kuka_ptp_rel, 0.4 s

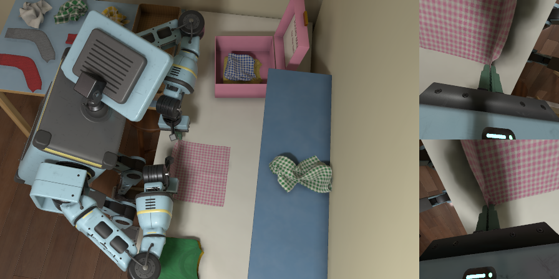R joints 109 40 -92 140 70 -87 10, 339 -119 832, 11 7 -99, 99 0 11, 2. L joints 129 35 -112 140 74 -72 15, 340 117 834, 12 -6 -99, -99 1 -12, 2. Torso joints 366. Base. Camera 578 -639 2399, -7 43 -90, 99 13 -1

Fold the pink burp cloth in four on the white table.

R: PTP_REL {A1 1.50, A2 0.15, A3 1.67, A4 -1.11, A5 2.80, A6 -0.41, A7 -1.49}
R: GRIP(0.0)
L: PTP_REL {A1 1.40, A2 0.50, A3 1.36, A4 -1.24, A5 2.95, A6 -0.23, A7 -2.35}
L: GRIP(0.0)
